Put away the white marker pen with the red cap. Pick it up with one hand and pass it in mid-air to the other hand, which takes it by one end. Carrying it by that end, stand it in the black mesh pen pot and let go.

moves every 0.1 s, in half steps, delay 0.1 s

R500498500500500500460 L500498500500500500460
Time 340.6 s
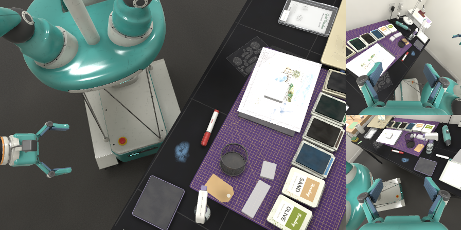C566 R414703317573565522510522403096e345644367 L540691424489553416408462488096e482631457

R506502505498496499460 L497506495501502498460
R515508510494492498460 L490518484502504497460
R530516516488484496460 L482538468505510494500
R543526523482478494460 L473556453509514489460
R553534526481472492500 L468570444510516487468
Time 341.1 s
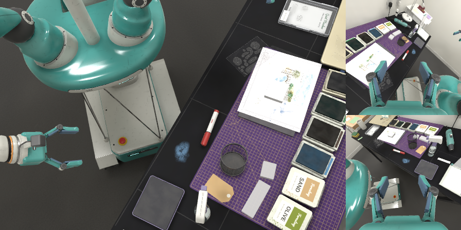C566 R418706319573564524519515403066e347644367 L537698419486556418407465492072e482631457

R556534529479470491500 L464574439511518486500
R556534529479470491500 L465576437513518487500
R557534532479470491500 L464576439513518487500
R557536532477470490500 L463576438512518484500
R557536532476470491500 L464576436512518484500
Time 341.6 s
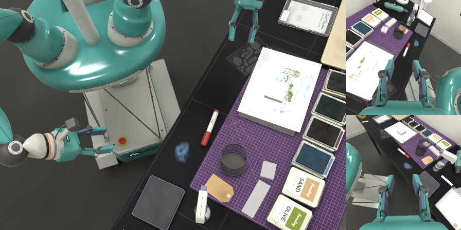C566 R434717327570564532546494411046e356647363 L527719402481567428403477505047e485632455

R556536529478470493500 L465576437511516486500
R558534530479470491500 L464576439511516486500
R558534530477470490500 L464576439511518486500
R555536530477470490500 L465576437511518486500
R556536529479470491500 L465576437511518486500
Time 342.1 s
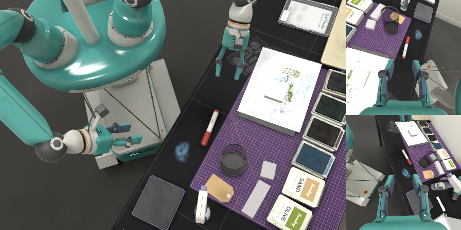C566 R450727335565566537567472432046e368652359 L517740385479577439403489520047e494637448

R558536530478470493500 L465576437511518486500
R555534530478472493500 L467574438511516486500
R552530528479472491500 L469568443510514487500
R541524522483478492500 L475554455507512491500
R529518515489484494500 L485536468505508494500
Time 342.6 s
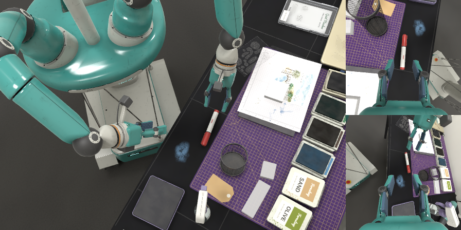C566 R464737343559569541580456459046e381658358 L508761369480585451406498535047e505647431

R514508511494492498500 L491518483504504495500
L497504495500502497500
hold
L502496501
R500498500
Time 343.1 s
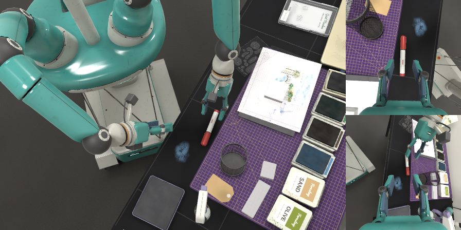C566 R467739344558570541581453465046e385660358 L506765365481586453408500538047e507651425

hold
hold
R499496502 L500494500
hold
R500496500
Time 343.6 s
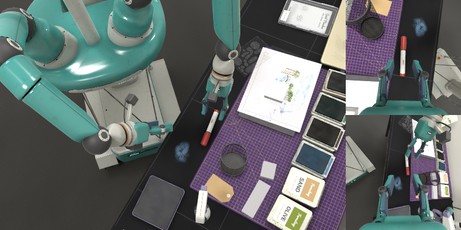C566 R467739344558570541581453465046e385660358 L506764365481586453407500538047e506651425

R500496500
L500498503
L499502502
L497514495
L496530489
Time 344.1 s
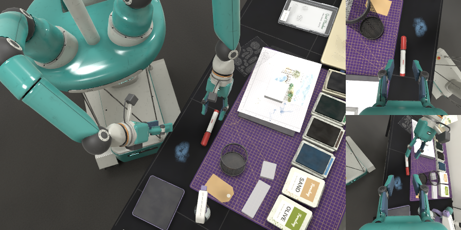C566 R467738344558570541581453465046e385660358 L506765365481586453407500538047e507651425

L497542485
L495546486
L496538489
L498526493
L500512497
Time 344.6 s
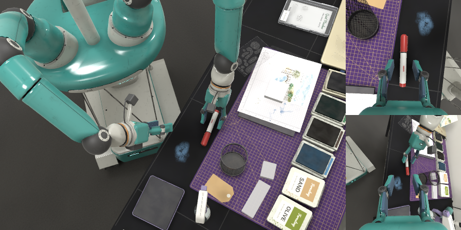C566 R467738344558570541581453465046e385660358 L505776362481586453407500538047e511659418

hold
hold
L499496502501500498460
L499498502500500500460
L500498500500500500460
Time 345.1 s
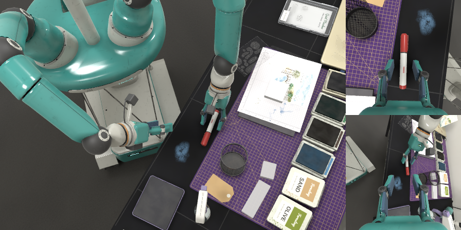C566 R467738344558570541581453465046e385660358 L505777361481586453407500538046e512661417

L502498501500500500460
L500496500500500500465
hold
hold
hold
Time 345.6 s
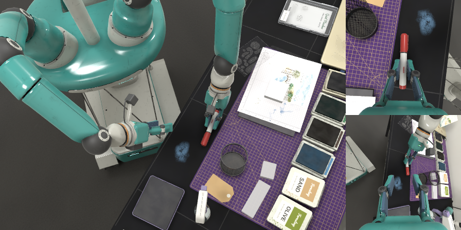C566 R467738344558570541581453465046e385660358 L505777361481586453407500538016e512661417

L499492502
L499476502
L497456500497502500500
R499498502 L490430503486508502500
L481410505476512504500
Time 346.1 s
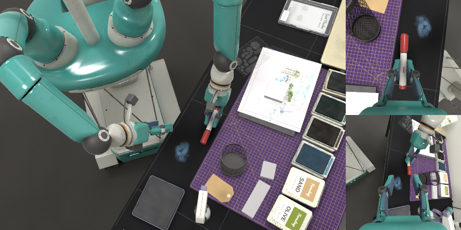C566 R467739344558570541581453465046e385660358 L504771361480585452408501539016e510657419

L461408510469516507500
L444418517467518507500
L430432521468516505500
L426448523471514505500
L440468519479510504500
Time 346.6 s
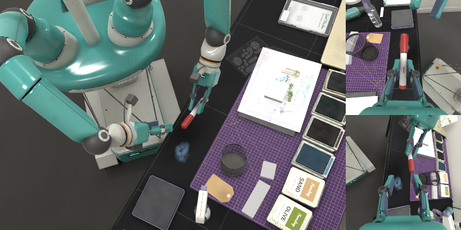C566 R467739344558570542581453465046e385660358 L491750365469568434414509550016e502645432

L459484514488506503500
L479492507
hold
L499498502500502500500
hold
